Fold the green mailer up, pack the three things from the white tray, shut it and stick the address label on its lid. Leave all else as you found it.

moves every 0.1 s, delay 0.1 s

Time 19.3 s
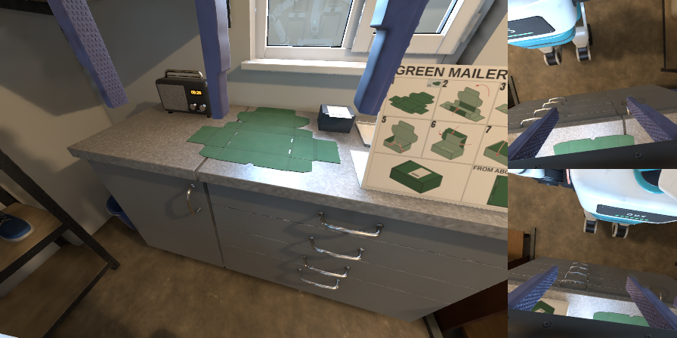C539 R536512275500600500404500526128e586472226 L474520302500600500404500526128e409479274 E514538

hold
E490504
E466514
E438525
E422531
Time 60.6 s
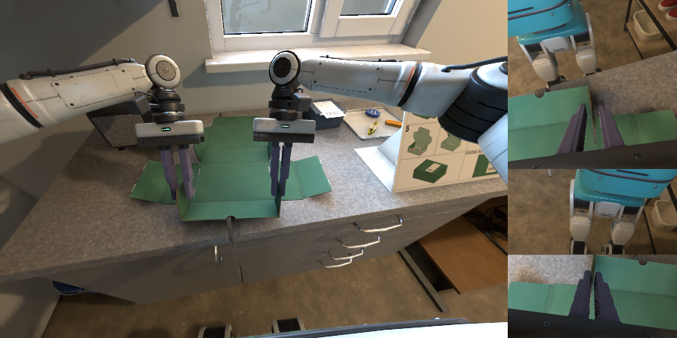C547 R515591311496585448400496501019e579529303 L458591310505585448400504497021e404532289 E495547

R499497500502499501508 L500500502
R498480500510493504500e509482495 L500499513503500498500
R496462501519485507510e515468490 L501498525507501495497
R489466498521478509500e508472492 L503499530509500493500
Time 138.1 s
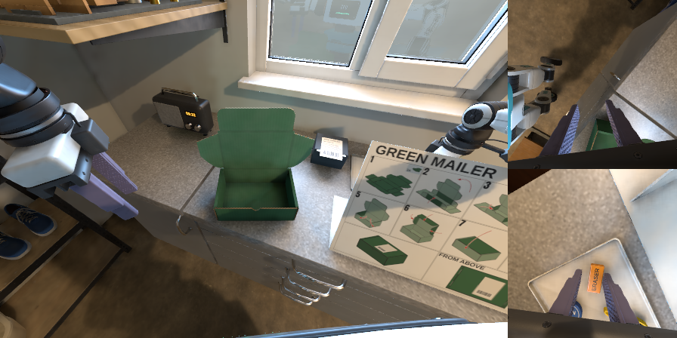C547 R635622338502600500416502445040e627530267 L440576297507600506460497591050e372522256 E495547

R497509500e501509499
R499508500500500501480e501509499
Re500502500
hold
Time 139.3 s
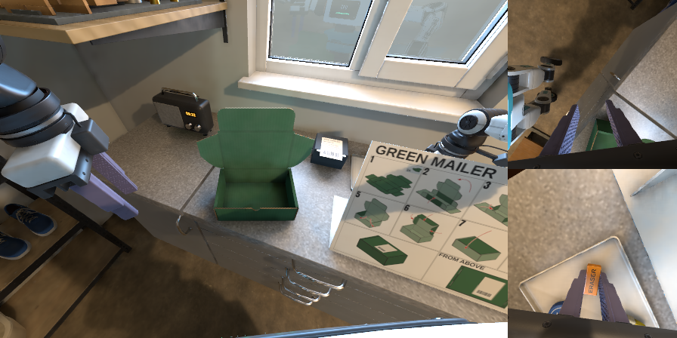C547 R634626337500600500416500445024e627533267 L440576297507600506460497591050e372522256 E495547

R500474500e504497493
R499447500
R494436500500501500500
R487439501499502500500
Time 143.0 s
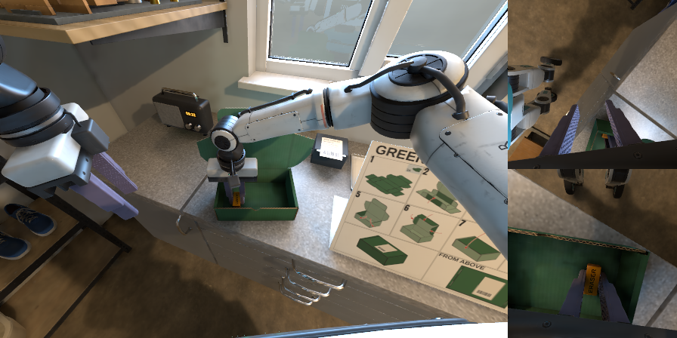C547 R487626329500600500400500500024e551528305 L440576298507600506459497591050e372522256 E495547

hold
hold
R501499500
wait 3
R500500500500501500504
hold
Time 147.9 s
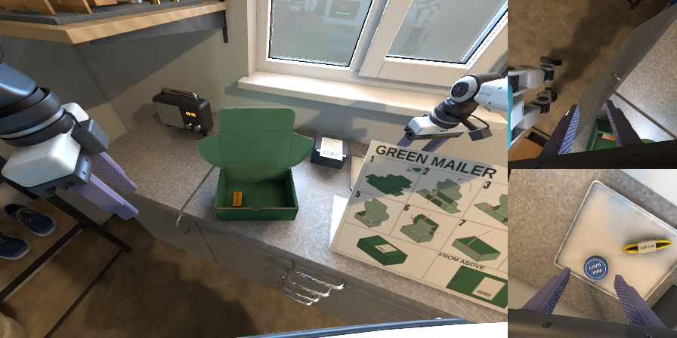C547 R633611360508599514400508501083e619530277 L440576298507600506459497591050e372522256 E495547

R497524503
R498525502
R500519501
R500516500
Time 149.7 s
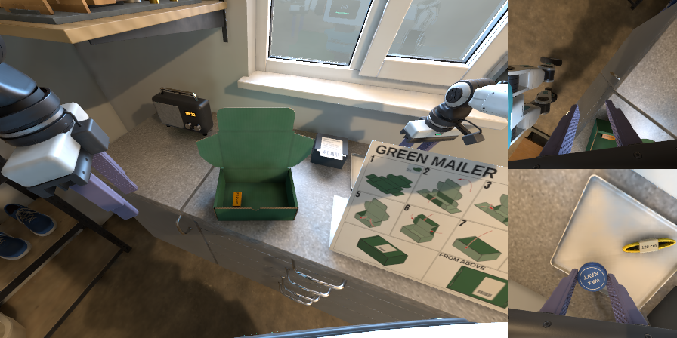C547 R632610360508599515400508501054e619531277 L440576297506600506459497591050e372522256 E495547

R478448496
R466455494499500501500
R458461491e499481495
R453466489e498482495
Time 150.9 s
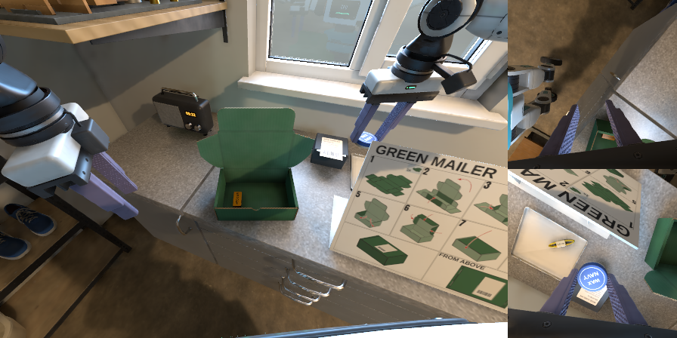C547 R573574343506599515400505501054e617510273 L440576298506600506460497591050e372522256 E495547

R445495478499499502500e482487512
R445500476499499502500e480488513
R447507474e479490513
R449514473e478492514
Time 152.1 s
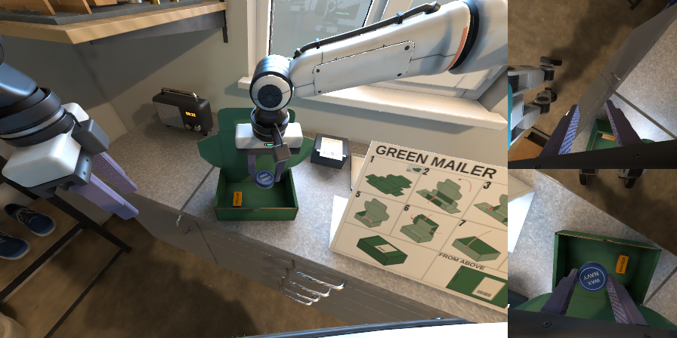C547 R506597328501599514400501500054e576506297 L440576298506600506459497591050e372522256 E495547

R491556504e485529512
R498556503e490530510
R501542502e495521506
R502525501
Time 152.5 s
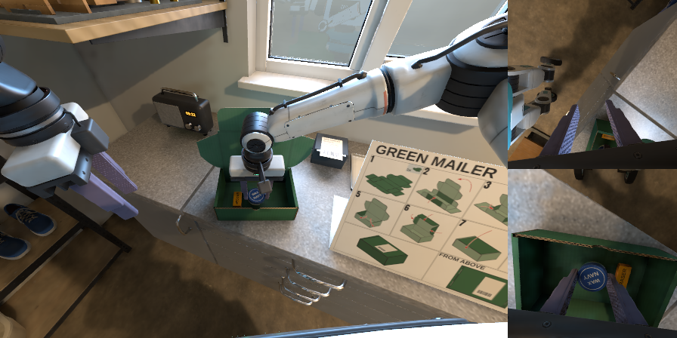C547 R503622329500599514400500500054e567520303 L440576297506600506460497591050e372522256 E495547

R501511501
hold
R502507500
hold
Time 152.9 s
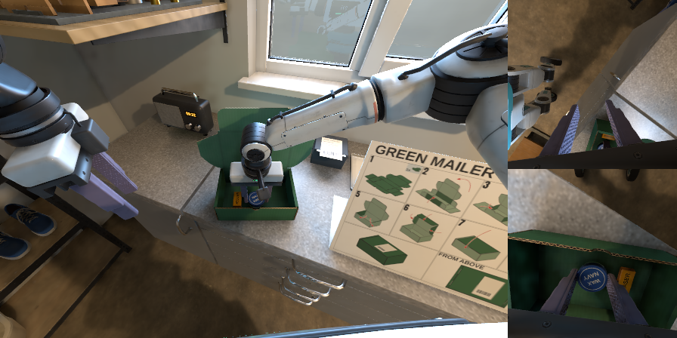C547 R503624329501599515400501500054e566521304 L440576298507600506460497591050e372522256 E495547

hold
hold
R502507500499500501512
hold
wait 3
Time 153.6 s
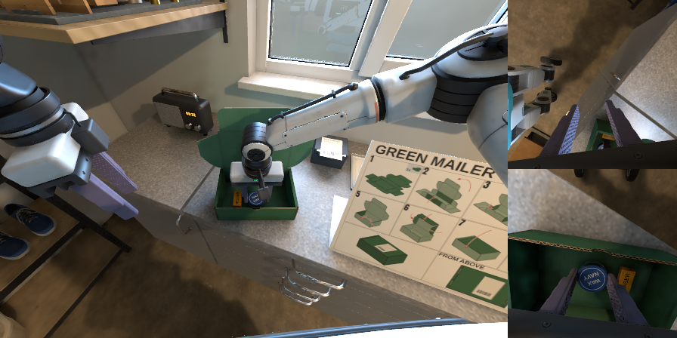C547 R503624329501599515400501500064e566521304 L440576298507600506459497591050e372522256 E495547

hold
R500495500
R500473500
R501450500500501500500
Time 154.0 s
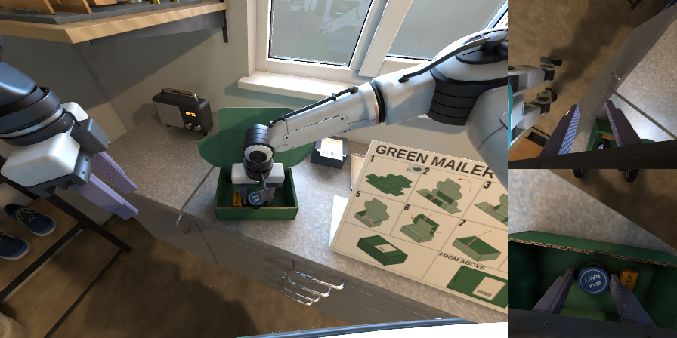C547 R503625329500599514400500500066e567522304 L440576298507600506459497591050e372522256 E495547

R505441498500502500500e514468489
R512443497499504500497e518468486
R527451494499509500500e530473483
R541458491498514501500e540479480
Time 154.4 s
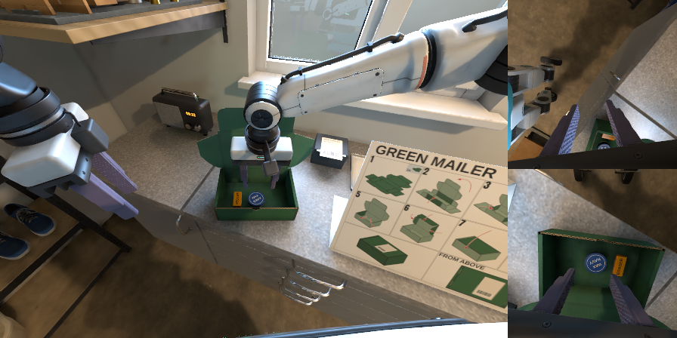C547 R506601329500599515400500503066e574509299 L440576298507600506460497591050e372522256 E495547

R548462490497516501500e544483477
R549464492497516501500e543488475
R550469502498517501500e539493475
R552474513498518500497e534499478
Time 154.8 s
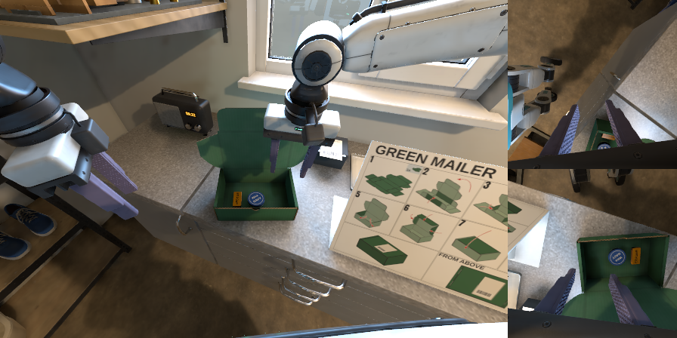C547 R525583324501599512403498525063e592501289 L440576298507600506460497591050e372522256 E495547

R553480522497517500500e527503483
R553485527497516500500e521505487
R555492526498517500500e520508488
R557500522499517500497e521511488
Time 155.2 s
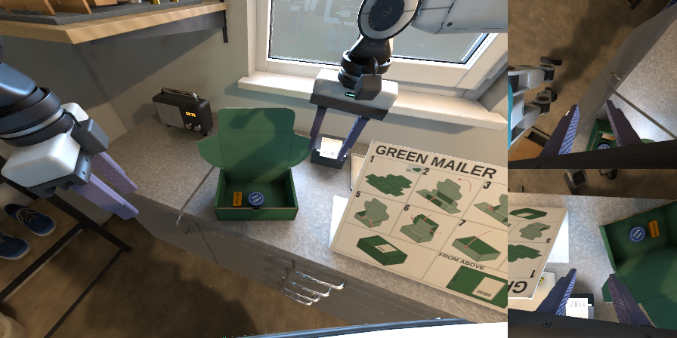C547 R551573334502600508415497552060e608503279 L440576298507600506459497591050e372522256 E495547

R559508517499517501500e521513487
R559513513498516501500
R559514512499516500500
R558516512499516500497
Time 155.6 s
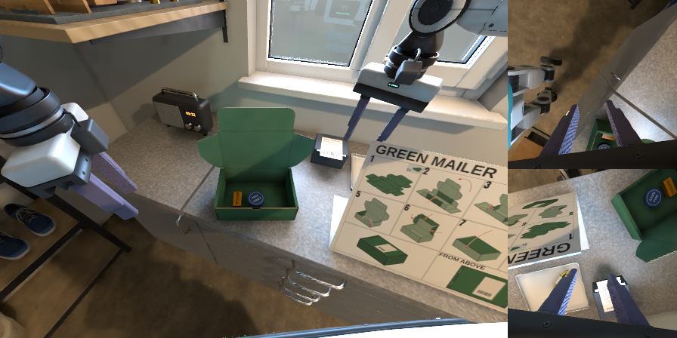C547 R576576340501600505430497572057e617510273 L440576298507600506460497591050e372522256 E495547

R555523509498517500500
R550531506498517500500e513524495
R542541502499516500500
R534549498499515501500
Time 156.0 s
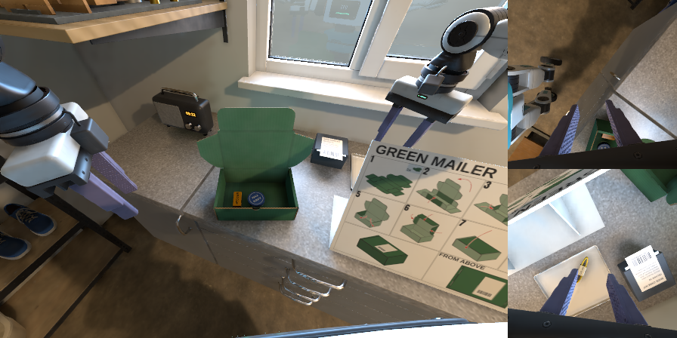C547 R600588343501600501451499587054e622520270 L440576298507600506460497591050e372522256 E495547

R523555498500512500500
R514554499500507500497
R506534499500503500497
R501510500501501500497
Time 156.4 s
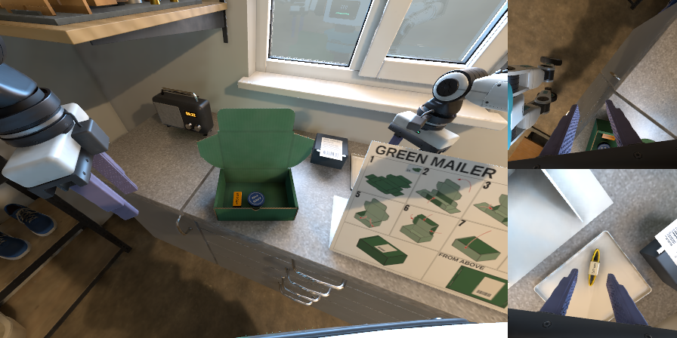C547 R608609342500600500464500593054e624527270 L440576298507600506460497591050e372522256 E495547

R499499500501500500497
hold
hold
hold
hold
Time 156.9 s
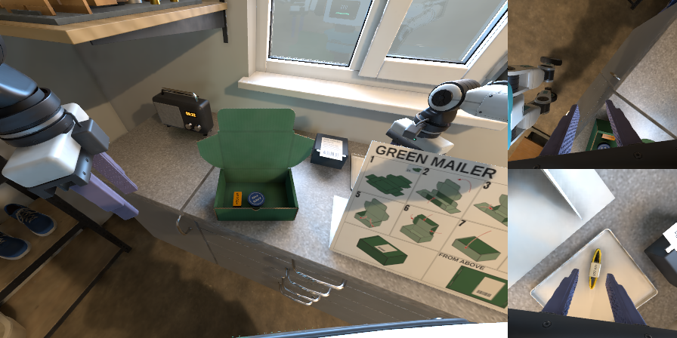C547 R609612342500600501465499594051e624528270 L440576298507600506459497591050e372522256 E495547

R500513501500500500487
R500525501
R500525501
R499518501
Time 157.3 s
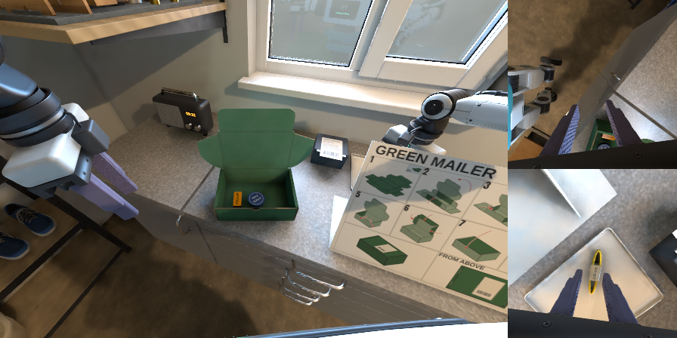C547 R609620343500600500465500594038e623530272 L440576297507600506460497591050e372522256 E495547

R499516500
R500515500500500500481
R501509500
hold
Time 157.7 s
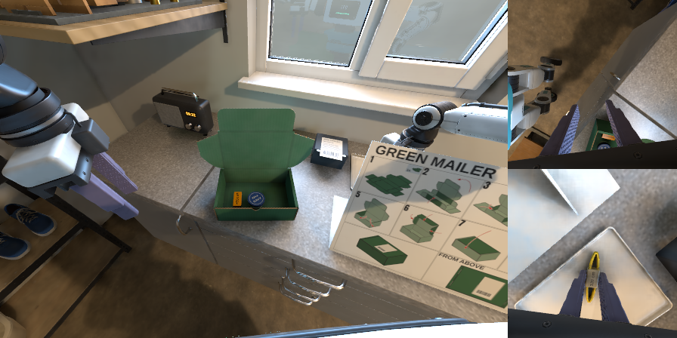C547 R609625343500600500465500594022e623532273 L440576298507600506460497591050e372522256 E495547

hold
R500505499500500500490
R500505499500500500490
R501504499499500500490
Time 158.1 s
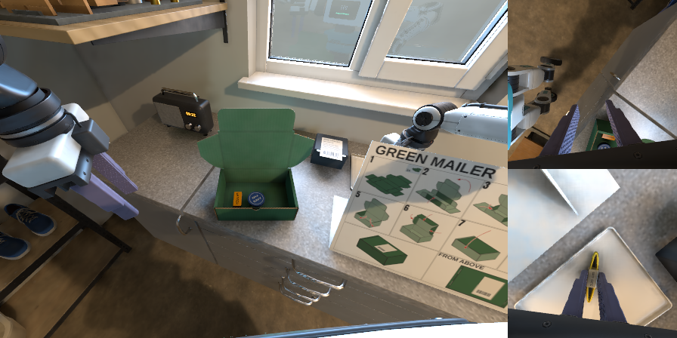C547 R609625343500600501465499594019e623532273 L440576298507600506460497591050e372522256 E495547

R501504499499500500491
R501504499500500500491
hold
hold
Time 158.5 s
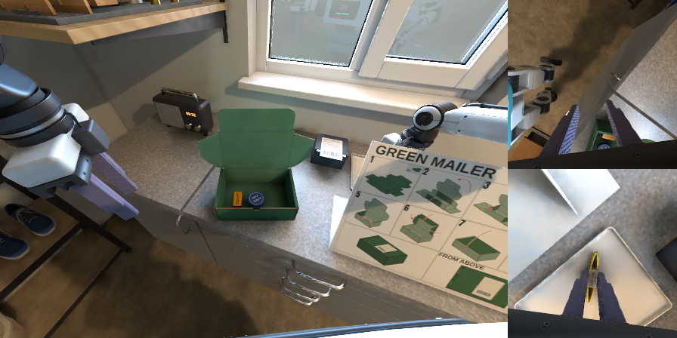C547 R609624343500600501465499594018e623532273 L440576298507600506460497591050e372522256 E495547

hold
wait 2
R500478499
R500452499e504482491
R496438500500498500500e502478493
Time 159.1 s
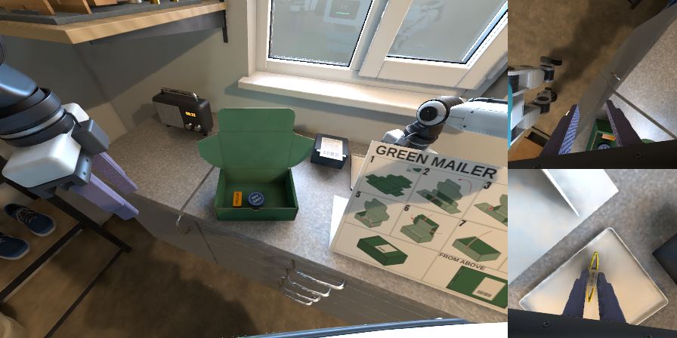C547 R608618343500600501465499594018e623531272 L440576297506600506459497591050e372522256 E495547

R490439500499495499500e498480497
R481443502499490499500e494481503
R471448502499485500500e490481508
R460456499499482500500e488481509
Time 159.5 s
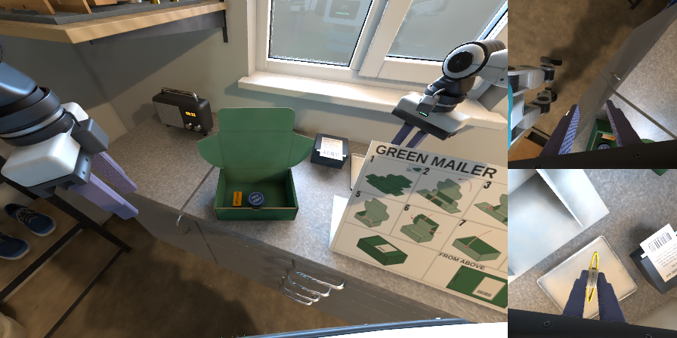C547 R602592343500600501455499589018e623522270 L440576298507600506459497591050e372522256 E495547

R452465496500481500500
R446474493500482500500
R443482490499482500500
R441486488499482500500e481485514
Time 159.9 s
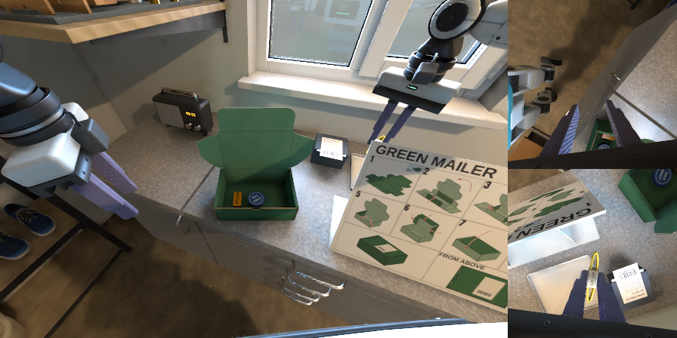C547 R581578341501600501432500573018e618515274 L440576298506600506460497591050e372522256 E495547

R441487487500482501500e479485515
R442491484500482501500e479489515
R443498481499482501500e479492515
R445507477499482501500e479494514
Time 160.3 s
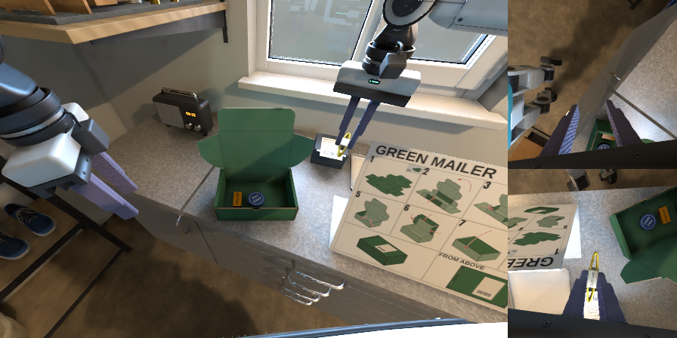C547 R555573335501600501414500551018e609509281 L440576298506600506460497591050e372522256 E495547

R447514474500481501500
R450522477500481501500
R453530484500481501500
R460540498500481500500e471513522
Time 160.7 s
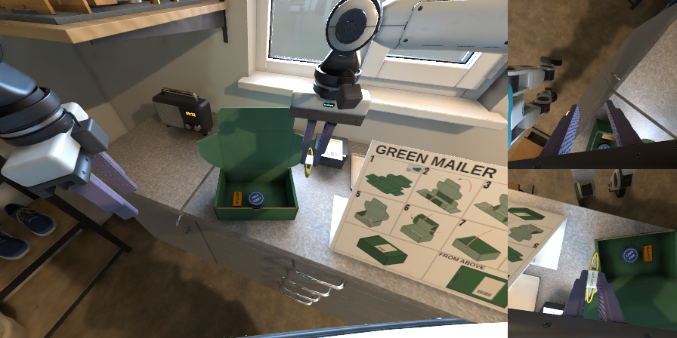C547 R532581326501600501403500525018e599508288 L440576298506600506460497591050e372522256 E495547

R467548510500483500500e470519522
R478554511500488501500e478524518
R487558508500492501500e485528514
R495560505e490530511
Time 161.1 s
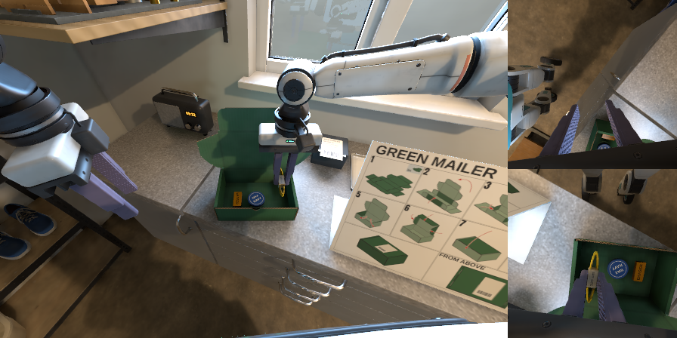C547 R519602328501600500400501502018e587516298 L440576298506600506460497591050e372522256 E495547

R500559503e494530508
R502544502e498521504
R501525501
R501510501
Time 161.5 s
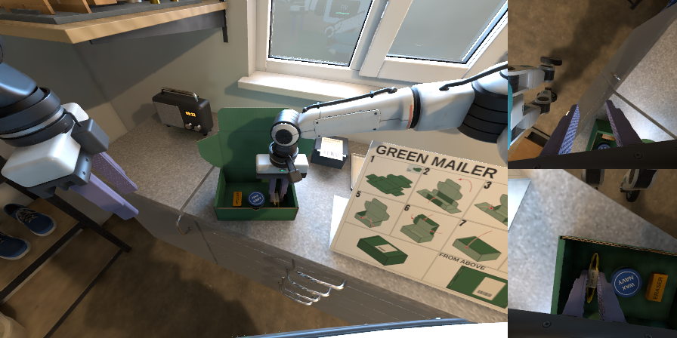C547 R518624329500600500400500500018e583528302 L440576297506600506460497591050e372522256 E495547

hold
hold
R501504500500500500512
hold
hold
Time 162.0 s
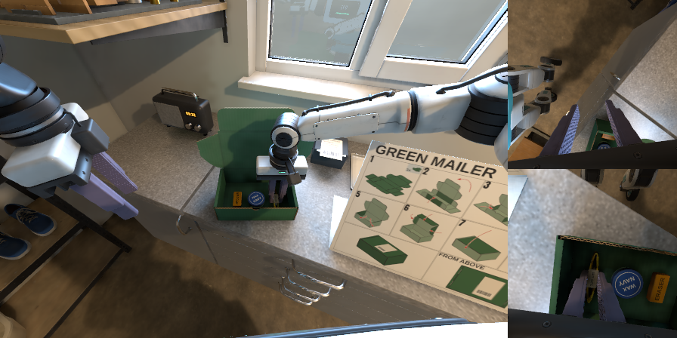C547 R518625329500600500400500500018e583529302 L440576298507600506460497591050e372522256 E495547

hold
R501502501
hold
R501495501 L501500502
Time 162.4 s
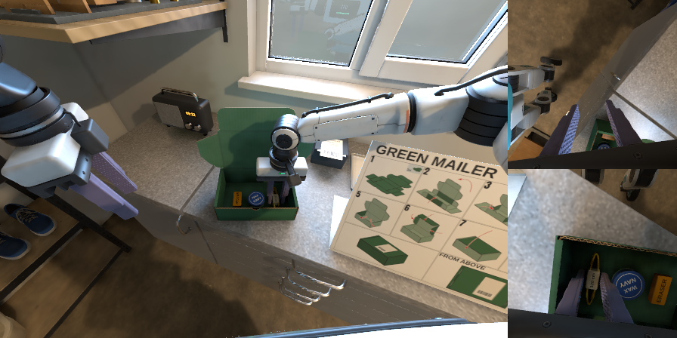C547 R518626329500600500400500500030e583529302 L440576297507600506459497591050e372522256 E495547

R500476501 L504502512500503501500
R500455500 L507505523500506503500
R503446499500497500500e508472492 L508506528500507503500
R507448500500493499505e511473490 L508506529501507503500
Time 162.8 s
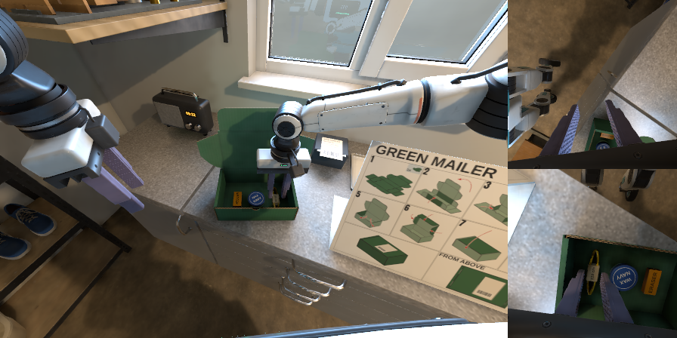C547 R519615329500600500400500500030e585525301 L442577303505600505464497593050e375522261 E495547

R517459501500482499500e515483490 L508506529501507503500
R527473501499472499509e524492488 L508506529501507503500
R532481501499468500500e526497487 L509506529501506503500
R532483502500467500509 L509506529501506503500
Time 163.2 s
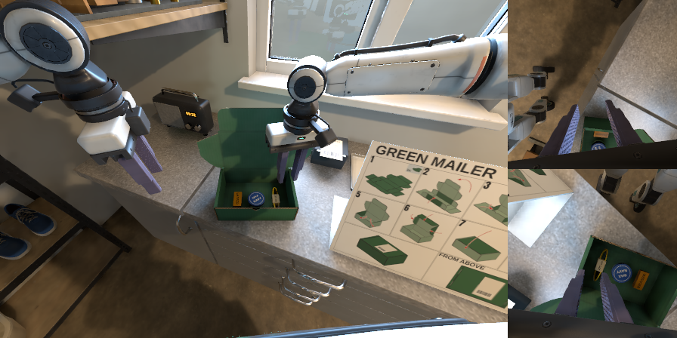C547 R526597329500600501403501475034e592517296 L445580315501600505474495597050e383521271 E495547

R531484503500467499500 L508506529501507504500e521497519
R530485504500467499503 L507505529501507504500
R527487509500467499500 L508505529501507503500
R523490514501467498500e509500494 L509505529500507503500
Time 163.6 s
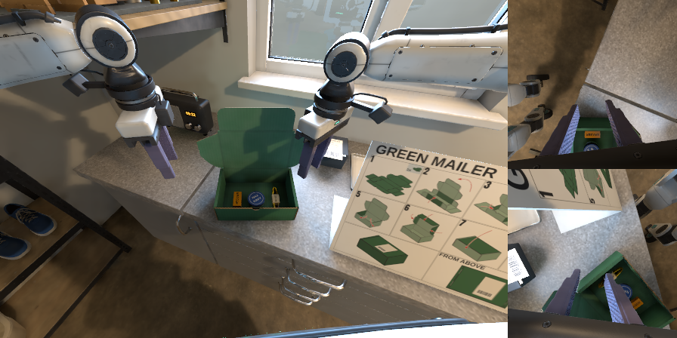C547 R539590330500600501428500431046e603517289 L449582328496600506485494599050e392520279 E495547

R518494521502467498500e503500498 L508506529501507503500
R514497527503466499504e500503501 L508506529501506503500
R512498530504467499500e498505503 L508506529501506503500
R510499529504469498500e496503504 L508505527501506503500
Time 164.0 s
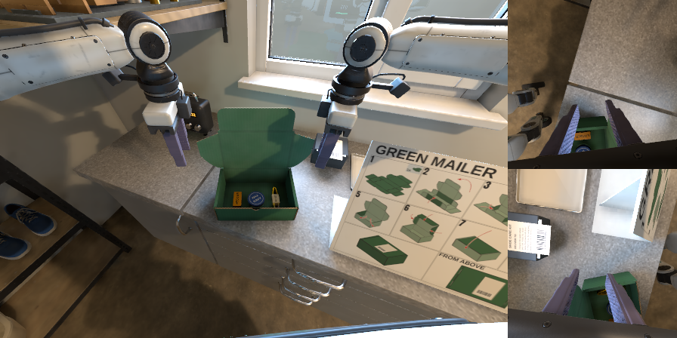C547 R548587339500600503470503405050e605518288 L453585341492600506495494600050e403521287 E495547

R505500518503481498500 L505503516501504502500
L501501506
R500499500501499500500
hold
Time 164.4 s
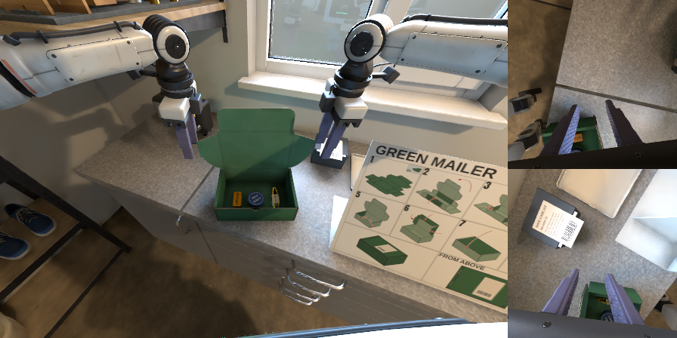C547 R551586347501600507499507400050e604519289 L455586348489599507501493600050e410522290 E495547

hold
R478500502500500500496 L521500500500500494496
R460500502500500500473 L538499499500500489473
R469501501 L527500500500500492500
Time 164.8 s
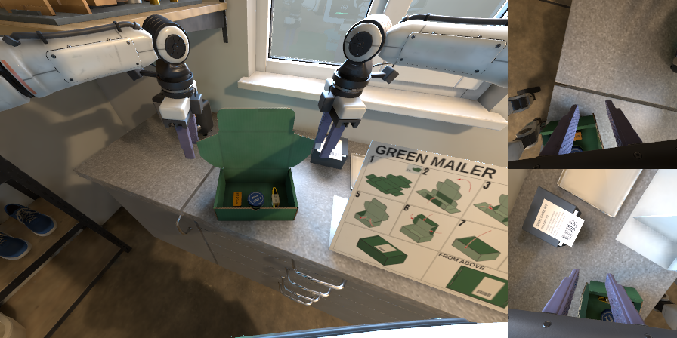C547 R547586347500600508500508400050e602519291 L459586348493599507501493600050e410523291 E495547

R490501500 L509500500
hold
hold
hold
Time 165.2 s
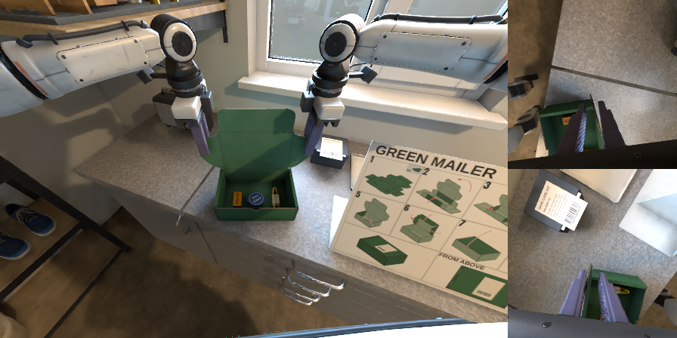C547 R540586348500600508500508400023e596519294 L466586348500600507501493600023e412524292 E495547

R499500500500500500477 L500500500500500500477
L500500500
hold
hold
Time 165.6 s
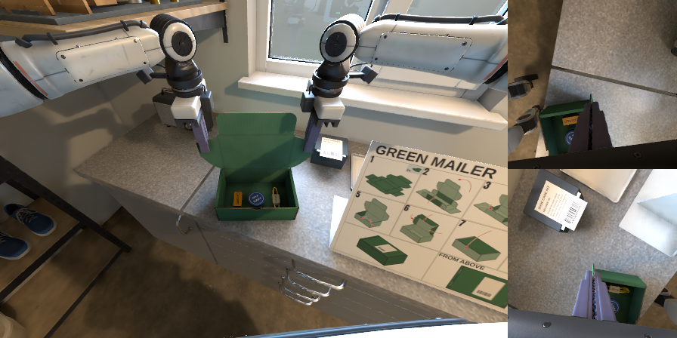C547 R540586348500600507500507400002e597519294 L466586348500600507500493600002e412524292 E495547

R500500500500502500500 L500500499500499500500
R500500497500510501500 L501501496500491499500
R499500493500519502500e503496497 L501501493500481498500e496496498
R498500490500527502500e503494496 L503501490500473498500
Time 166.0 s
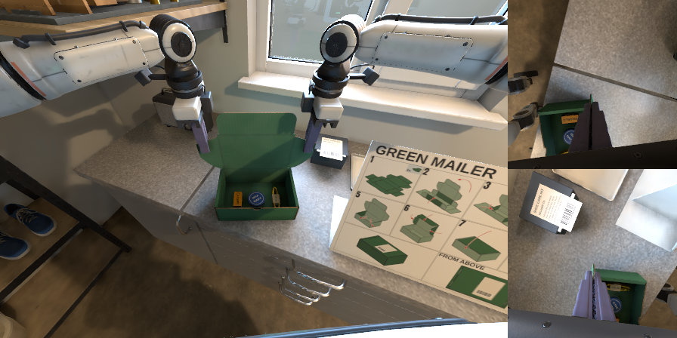C547 R540587347500600507489507401002e597519294 L466586347500600507490493599001e411524291 E495547

R496500489500532503500e503496497 L504501489499468497500
R494500489500535503500e501496498 L506501488499466497500
R493500489500536503500e499495499 L508501488499464497500
R491501489500536503500e498496500 L510501489499463497500
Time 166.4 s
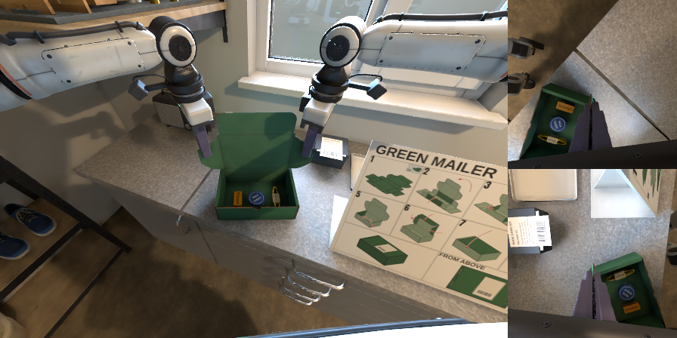C547 R538587342501600508444507418002e598516292 L468586342500600508444494583001e409522290 E495547

R490500491499537503500e496495501 L511501491499464497500
R488500492499537503500e494495502 L512501492499464497500
R487500494500536503500e492494502 L512501494500464497500
R487501496500534503500 L512500496500465498500
